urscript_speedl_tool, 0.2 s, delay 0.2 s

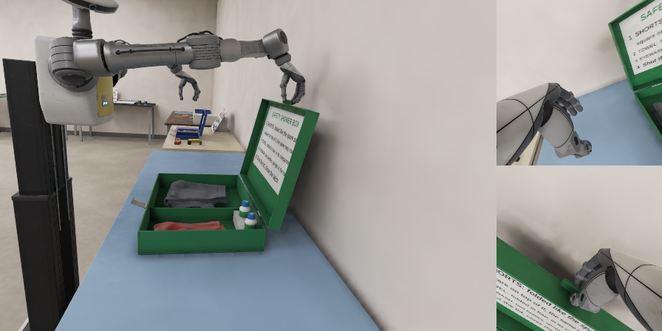R 172 46 1243, -11 99 -2, 98 11 18, 15, tips 16 35 135, 25 66 136, 6 66 136, -11 67 131. L -318 94 1640, 0 100 0, -86 0 -51, 59, tips 12 -13 134, 25 -88 135, 7 -89 135, -11 -89 131. Base. Camera 557, 2 26 96, 100 -8 0

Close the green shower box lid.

speedl(in_tool([0.000, -0.024, -0.004, -0.02, 0.01, 0.00]), a=5) # right
rq_move(220) # right
set_thumb([0.000, 0.000, 0.000]) # right
set_index([0.000, 0.000, 0.000]) # right
set_middle([0.000, 0.000, 0.000]) # right
set_ring([0.000, 0.000, 0.000]) # right
speedl(in_tool([0.000, 0.000, 0.000, 0.00, 0.00, 0.00]), a=5) # left
rq_move(111) # left
set_thumb([0.000, 0.000, 0.000]) # left
set_index([0.000, 0.000, 0.000]) # left
set_middle([0.000, 0.000, 0.000]) # left
set_ring([0.000, 0.000, 0.000]) # left
set_base([0.000, 0.000, 0.00])
